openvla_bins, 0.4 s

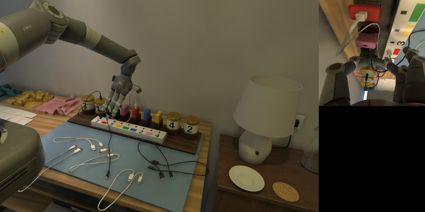R -231 -17 1101, -33 74 59, -35 49 -80, 9, tips 0 -18 158, 30 94 176, 0 14 162, -30 103 174. Base. Camera 627, 4 -89 -45

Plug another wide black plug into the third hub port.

137 129 125 128 128 128 0 128 128 128 128 128 128 128 128 128 128 128 128 128 128 128
